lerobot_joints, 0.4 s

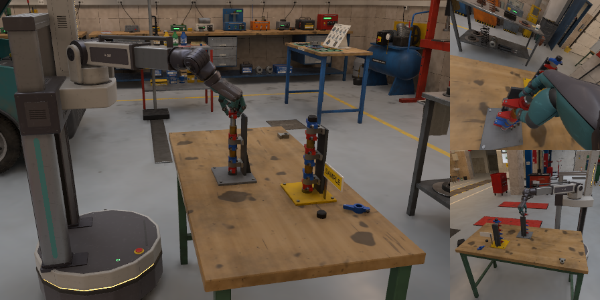R joints 54 92 168 29 -64 -27, 563 -518 252, 12 22 -97, 88 -47 1, 23, tips 14 28 122, 23 64 123, 6 68 123, -8 29 64, -17 31 56. Torso joints 677. Base. Camera 200 -1929 637, 22 91 -34, 97 -23 0
{"j1.pos": 53.6, "j2.pos": 92.1, "j3.pos": 168.2, "j4.pos": 29.3, "j5.pos": -64.4, "j6.pos": -26.7, "grip.pos": 24, "thumb_x.pos": 13.8, "thumb_y.pos": 28.3, "thumb_z.pos": 121.6, "index_x.pos": 23.4, "index_y.pos": 63.7, "index_z.pos": 122.6, "middle_x.pos": 5.8, "middle_y.pos": 68.3, "middle_z.pos": 123.2, "ring_x.pos": -7.7, "ring_y.pos": 28.9, "ring_z.pos": 64.1, "little_x.pos": -16.8, "little_y.pos": 30.9, "little_z.pos": 56.3, "t1.pos": 677.3, "forward.pos": 0.0, "left.pos": 0.0, "turn_left.pos": 0.0}

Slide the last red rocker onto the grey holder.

{"j1.pos": 54.2, "j2.pos": 89.2, "j3.pos": 171.0, "j4.pos": 32.1, "j5.pos": -62.9, "j6.pos": -28.4, "grip.pos": 9, "thumb_x.pos": 16.5, "thumb_y.pos": 48.2, "thumb_z.pos": 114.6, "index_x.pos": 21.9, "index_y.pos": 55.5, "index_z.pos": 120.6, "middle_x.pos": 5.7, "middle_y.pos": 55.1, "middle_z.pos": 118.3, "ring_x.pos": -8.0, "ring_y.pos": 29.2, "ring_z.pos": 62.5, "little_x.pos": -16.2, "little_y.pos": 30.9, "little_z.pos": 57.1, "t1.pos": 677.3, "forward.pos": 0.0, "left.pos": 0.0, "turn_left.pos": 0.0}
